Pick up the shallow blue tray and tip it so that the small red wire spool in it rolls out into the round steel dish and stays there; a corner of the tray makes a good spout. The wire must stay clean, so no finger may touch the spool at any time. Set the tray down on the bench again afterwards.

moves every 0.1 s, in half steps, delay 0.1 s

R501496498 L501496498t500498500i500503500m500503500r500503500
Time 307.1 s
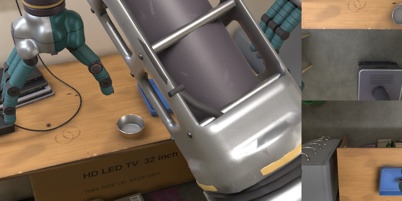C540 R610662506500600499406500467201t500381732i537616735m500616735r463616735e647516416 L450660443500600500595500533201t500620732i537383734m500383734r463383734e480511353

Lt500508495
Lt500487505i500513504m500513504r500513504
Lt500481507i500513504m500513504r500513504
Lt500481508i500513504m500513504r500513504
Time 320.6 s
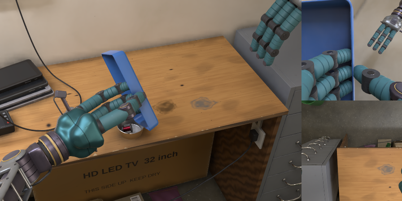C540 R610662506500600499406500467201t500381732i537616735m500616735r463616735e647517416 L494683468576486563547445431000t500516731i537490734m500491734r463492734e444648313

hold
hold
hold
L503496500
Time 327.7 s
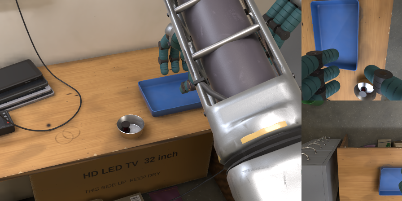C540 R611662506500600499406500467201t500381732i537616735m500616735r463616735e647517416 L529692506491596526532528409050t500540732i537462734m500462734r463462735e511545393

hold
hold
hold
hold
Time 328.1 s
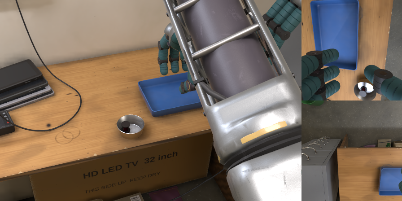C540 R611662506500600499406500467201t500381732i537616735m500616735r463616735e647517416 L529692506491596526532528409050t500540732i537462734m500462734r463462735e510545393

hold
hold
hold
hold
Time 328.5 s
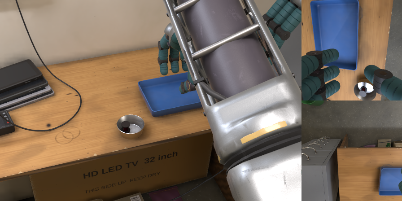C540 R611662506500600499406500467201t500381732i537616735m500616735r463616735e647517416 L529692506491596526532528409050t500540732i537462734m500462734r463462735e510545393

hold
hold
hold
hold
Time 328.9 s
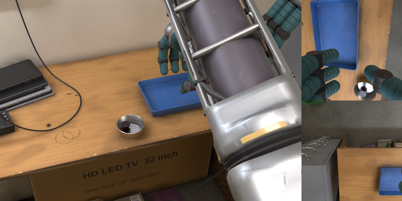C540 R611662506500600499406500467201t500381732i537616735m500616735r463616735e647517416 L529692506491596526532528409050t500540732i537462734m500462734r463462735e510545393

done
